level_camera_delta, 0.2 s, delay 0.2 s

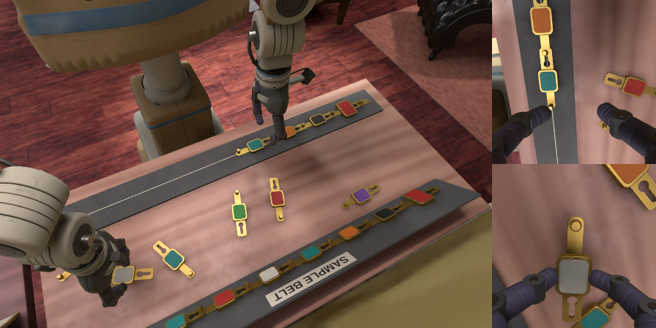R -229 592 103, 0 100 0, -8 0 100, 27, tips 0 -23 145, 0 21 146. L 50 509 390, 0 100 0, 43 0 -90, 43, tips 0 30 146, 0 -30 146. Base. Camera 644, 1 86 51, 100 -1 0

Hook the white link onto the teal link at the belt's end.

R497501599501469501485t500523491i500467484 L500500500500500500499t500500500i500500500 B500500500
